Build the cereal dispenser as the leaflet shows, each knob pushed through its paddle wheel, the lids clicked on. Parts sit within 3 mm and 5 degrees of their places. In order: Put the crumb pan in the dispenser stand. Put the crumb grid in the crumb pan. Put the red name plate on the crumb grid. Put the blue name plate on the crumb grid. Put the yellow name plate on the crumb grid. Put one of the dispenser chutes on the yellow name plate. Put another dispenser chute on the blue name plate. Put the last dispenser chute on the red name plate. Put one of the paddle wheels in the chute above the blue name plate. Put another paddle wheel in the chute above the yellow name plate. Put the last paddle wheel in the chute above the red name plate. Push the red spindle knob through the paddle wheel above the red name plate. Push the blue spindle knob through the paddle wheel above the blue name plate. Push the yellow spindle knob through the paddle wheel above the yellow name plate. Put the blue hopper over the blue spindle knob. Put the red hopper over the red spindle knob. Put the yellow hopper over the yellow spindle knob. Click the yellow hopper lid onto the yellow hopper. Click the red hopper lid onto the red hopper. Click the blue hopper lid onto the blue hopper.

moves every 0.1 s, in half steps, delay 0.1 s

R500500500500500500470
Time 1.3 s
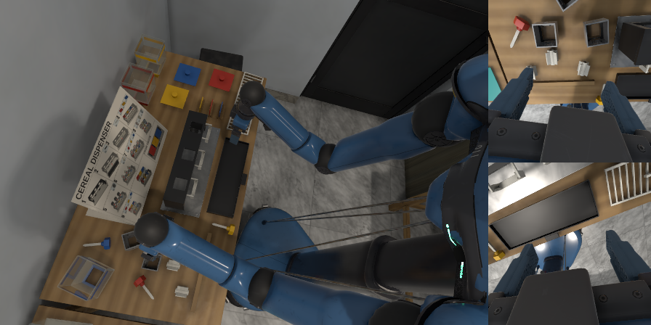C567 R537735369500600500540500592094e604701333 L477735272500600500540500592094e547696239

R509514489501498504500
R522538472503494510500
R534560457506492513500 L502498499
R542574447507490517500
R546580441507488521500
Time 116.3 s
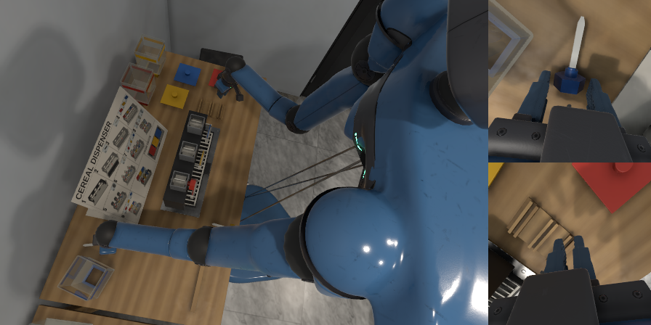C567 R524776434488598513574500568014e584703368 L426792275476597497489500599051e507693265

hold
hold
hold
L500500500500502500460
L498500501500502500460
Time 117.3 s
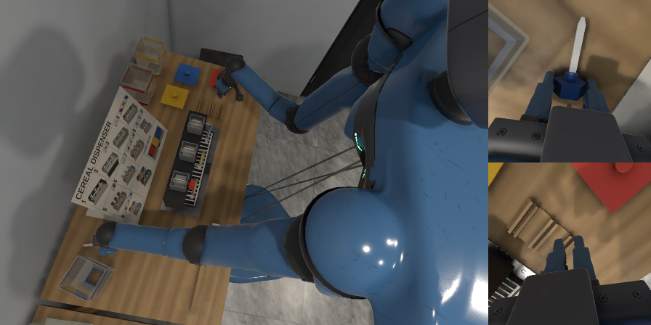C567 R524776434488598513574500568014e584703368 L425793275475597497490500599040e506693265

L503468503500500500490
L510436505500500500490
L532420514
L550414523
L563410531499502498500
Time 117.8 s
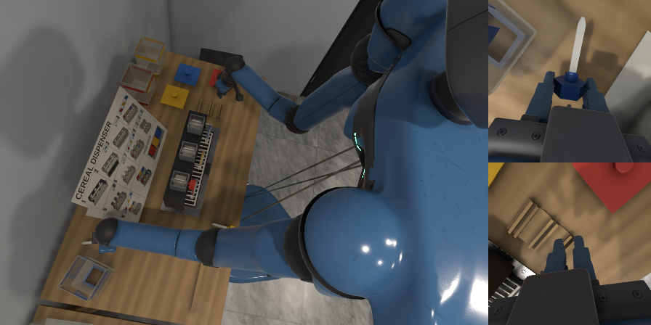C567 R524776434488598513574500568014e584703368 L429781276475597497490500599040e518698264

L569408542
L570412550501502497500
L570416559501504497500
L566424571499504498500
L560430583499504498500
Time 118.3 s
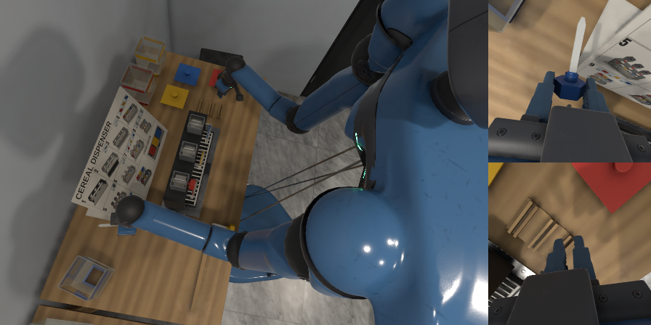C567 R524776434488598513574500568014e584703368 L449754291476597498492500600040e538703263

L553438596501506497500
L548444604501508497500
L544446605499510498500
L540450605499512498500
L532458588501510497500
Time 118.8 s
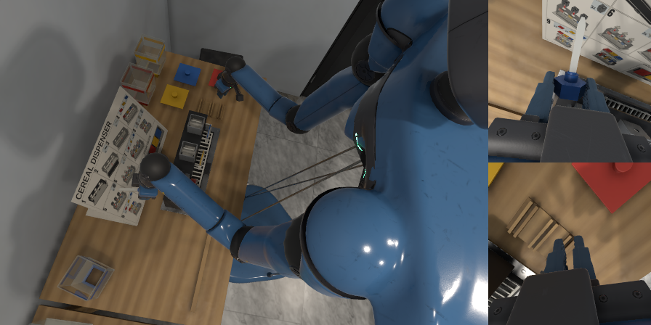C567 R524776434488598513574500568014e584703368 L463738317476597499500501600040e535702270

L524468566502508499500
L515482537502506499500
hold
hold
L500500500
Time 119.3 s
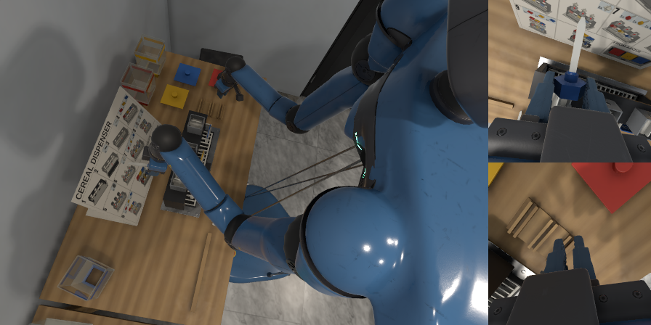C567 R524776434488598513574500568014e584703368 L467732329477597501505500600040e533701275

hold
B492498501
B477494502
B464491504
B459490504
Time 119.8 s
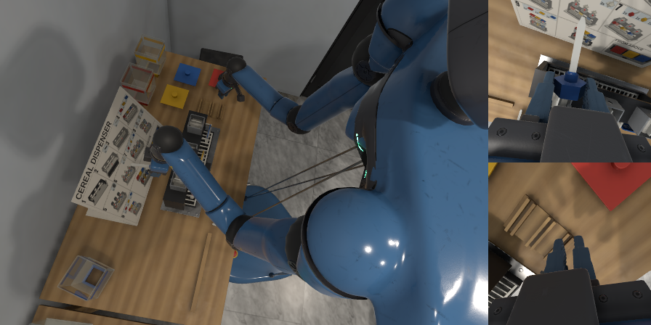C567 R528776433489599513573500568014e592703366 L472733328478598501505500600040e542701273

B462491504
B474493503
hold
hold
hold
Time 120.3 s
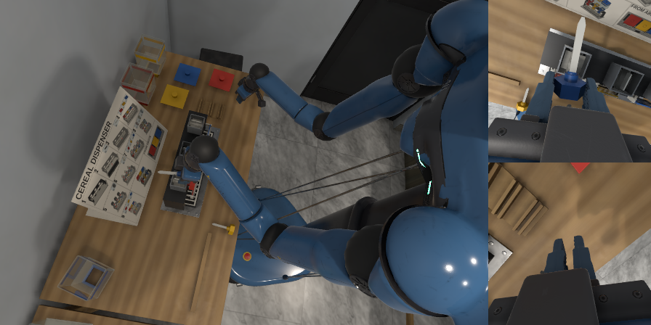C567 R545775429487598513573501569014e603703364 L490731324476597501504500600040e554701270

hold
hold
hold
hold
hold
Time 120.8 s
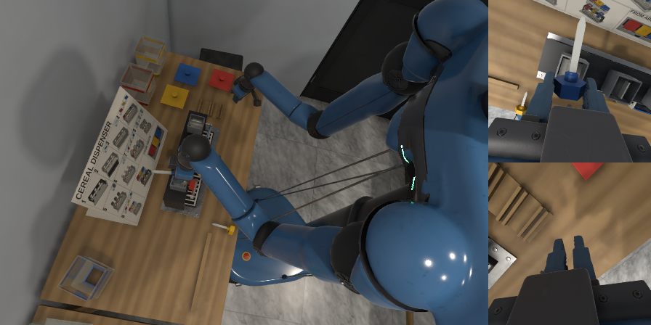C567 R543775429487598513573500569014e603703364 L488732324477597501503500600040e554701270

hold
hold
L521514527500502500500 B500500500
L552524557500504500500
L570532574500506500500
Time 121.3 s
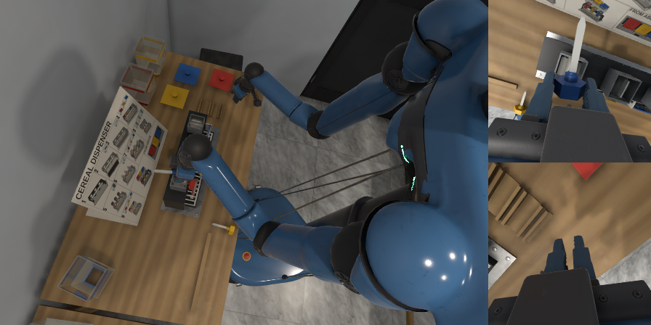C567 R542776429488598513573500569014e603703364 L488734327478597501504500600040e555701271

L576536585502508499500
L575542589501508497500
L574542592501508497500
L574542592501508497500
L575542589501508497500
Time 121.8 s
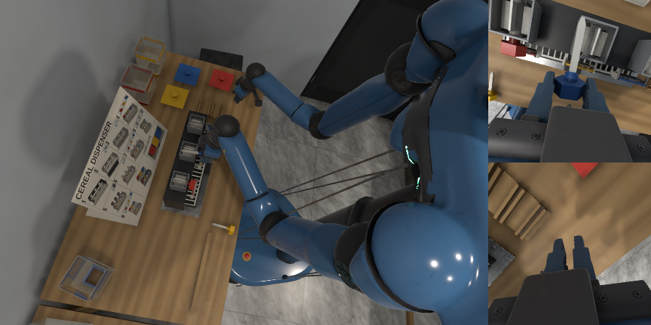C567 R542776429488598513573500569014e603703364 L511746352478598502511500599040e558699281

L577540589501508497500
L574538587502508499500
L558532576502506499500
L535528558501504497500
L502522539
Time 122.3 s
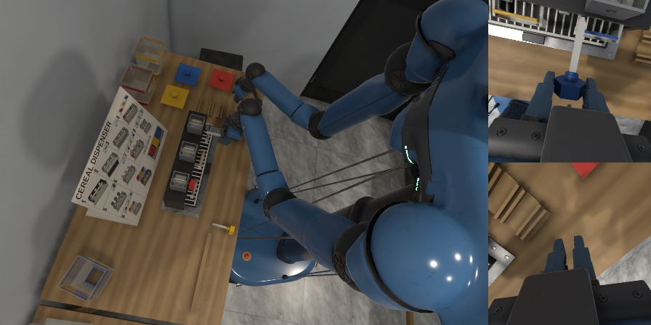C567 R543775429488598513573500569014e603703364 L528756373479598503517501598040e560694294

L478516524502502499500
L480508511
hold
L500498500500500500500
hold
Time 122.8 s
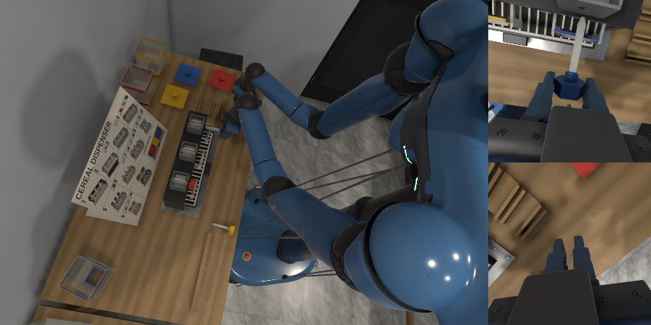C567 R542776429488598513573500569014e603703364 L527760379480598504519500598040e559690300

hold
hold
L496500501
L489500504
L478498505
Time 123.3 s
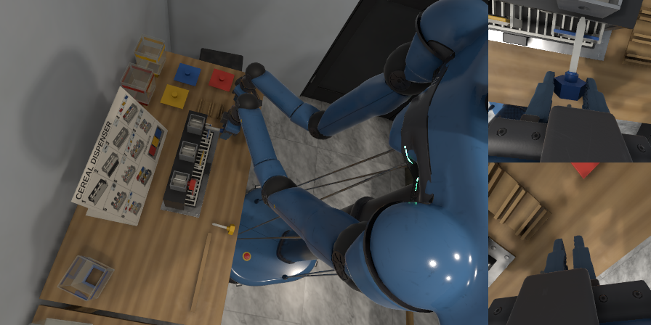C567 R543776429488598513573500569014e603703364 L527760379480598504519500598040e558690301

L474498504
L474500504
L474500504
L474500504
L474500504
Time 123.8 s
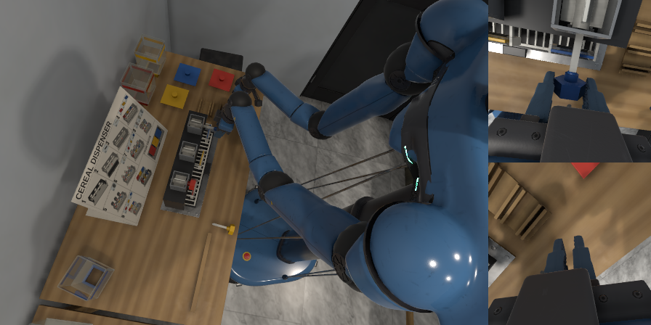C567 R543776429488598513573500569014e603703364 L520759381480598504519500598040e555688303

L476500504
L476500504
L474500504
L474500504501500502500
L477500505501500504500
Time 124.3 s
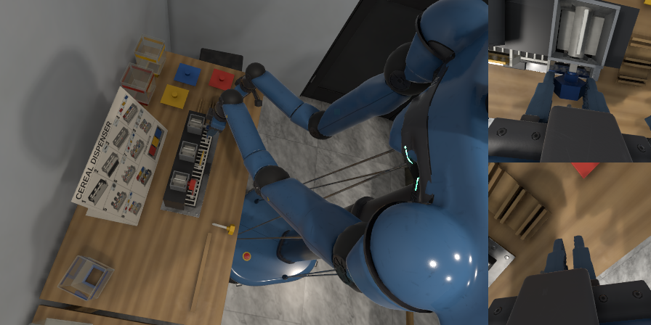C567 R543776429488598513573500569014e603703364 L512760382480598504519500598040e551684307

L486500502
hold
L496500501
hold
hold
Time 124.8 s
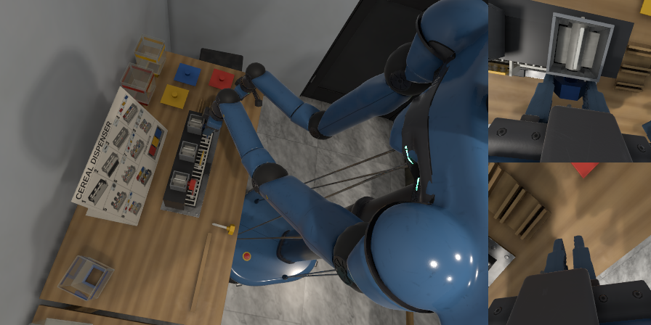C567 R543775429488598513573500569014e603703364 L510760383478597504519500598040e550684308

L500500500500500500511
hold
hold
hold
hold
hold
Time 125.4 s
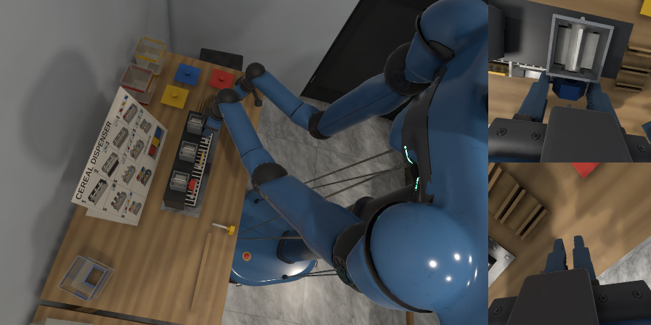C567 R542776429488598513573500569014e603703364 L509760383478597504519500598051e550684308

L502494499
L508468498
L513442496
L516440491
L517454482
